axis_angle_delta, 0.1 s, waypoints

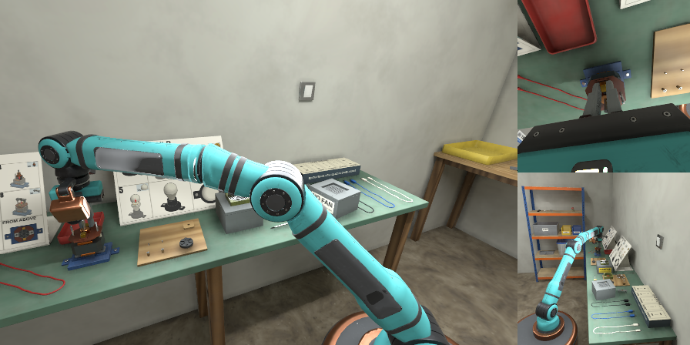R 827 592 105, 1 1 -100, -36 -93 -2, 11. Camera 63 644 521, 66 -65 -39, -69 -72 2

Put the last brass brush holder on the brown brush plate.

position: 0.0 0.1 -0.3; rotation: -0.53 0.54 -0.65 0.7; gripper: 0.0
